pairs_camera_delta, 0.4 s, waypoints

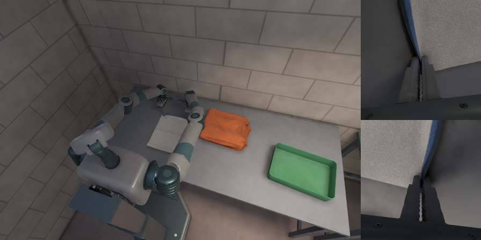R 84 -1 1622, 4 71 70, 33 -67 67, 5. L -143 -52 1686, 3 73 69, -32 66 -68, 5. Base. Camera 1342, -10 -57 -81

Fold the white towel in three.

R: position x=-9 y=-9 z=-30 rotation rx=-0.7 ry=-0.7 rz=-0.2 grip=-2 | L: position x=-7 y=-11 z=-29 rotation rx=+0.6 ry=+0.0 rz=-0.1 grip=-2 | base forward=+0 left=+0 turn_left=+0.0
